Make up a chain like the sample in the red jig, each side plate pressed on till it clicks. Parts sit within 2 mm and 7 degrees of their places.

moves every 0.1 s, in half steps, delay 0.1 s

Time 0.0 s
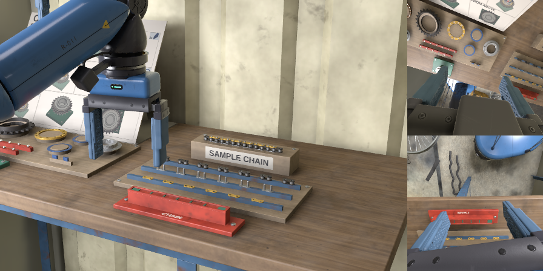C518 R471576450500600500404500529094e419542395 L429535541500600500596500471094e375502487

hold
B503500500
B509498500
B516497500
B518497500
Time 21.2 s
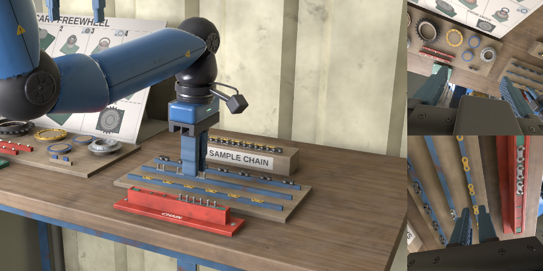C518 R495594485498600501454500411016e443539425 L432535548500600500596500471094e379502493

R508510542
R505506522
R502502509
R500498503
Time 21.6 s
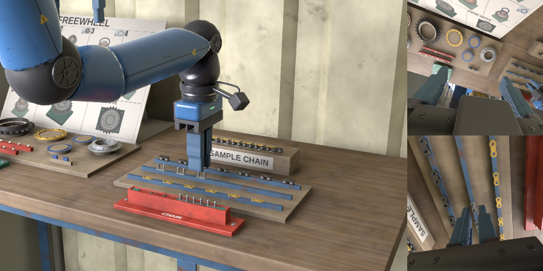C518 R497597495500600500454500411016e448537433 L432535548500600500596500471094e379502493

hold
hold
R499512498500498500500
R499522498500496500500
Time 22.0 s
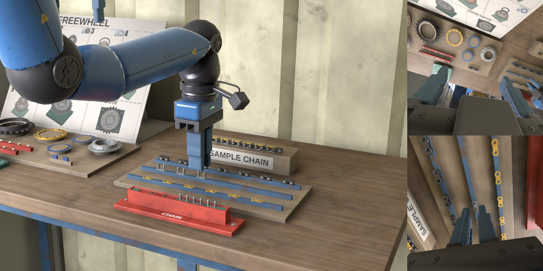C518 R497597496500600500454500411016e448537433 L432535547500600500596500471094e379502493

R499518498500496500500
R500508500
hold
hold
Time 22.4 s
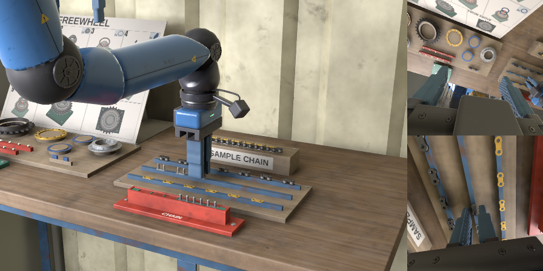C518 R497600496500600500456500410016e448537433 L432535548500600500596500471094e379502493

R499498498500500500484
hold
R500500500
hold
hold
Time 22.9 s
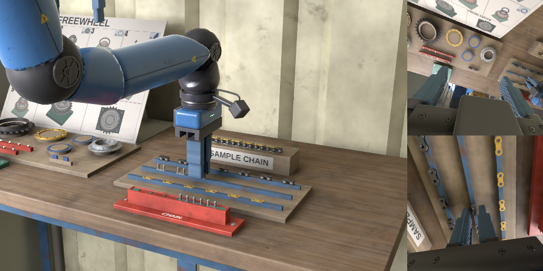C518 R497600496500600500456500410009e448537433 L432535548500600500596500471094e379502493

hold
hold
hold
R499486498
R498472494
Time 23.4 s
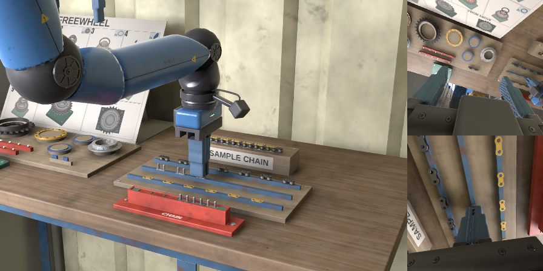C518 R497600496500600500456500410003e448537433 L432535548500600500596500471094e379502493

R488472469501500502500
R474478439501500504500
R466486415502502506500
R463492405503502508500
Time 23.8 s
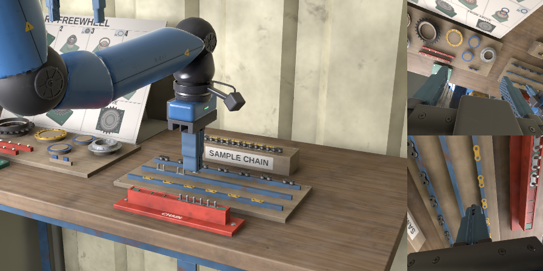C518 R493594487498600501456501410003e444539427 L432535548500600500596500471094e379502493

R462500407503500508500
R470506420502500506500
R478508446
R488506472500500503500
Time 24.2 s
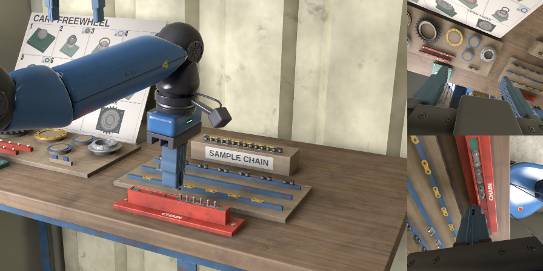C518 R486594468493600505455501410003e432542412 L432535547500600500596500471094e379502493

R496504488
hold
R499500498
hold
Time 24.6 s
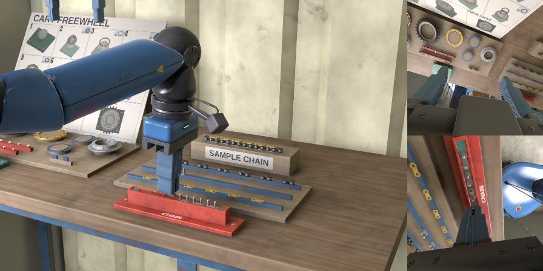C518 R485595466493600504456501410003e430542410 L432535548500600500596500471094e379502493

hold
hold
R500506500
R500510500
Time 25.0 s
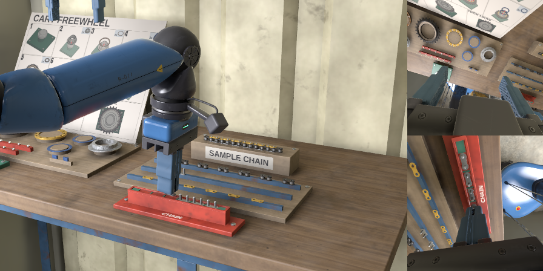C518 R484595465493600504456501410003e430542409 L432535547500600500596500471094e379502493

R500508500
hold
R502502499
R504502499500500500513
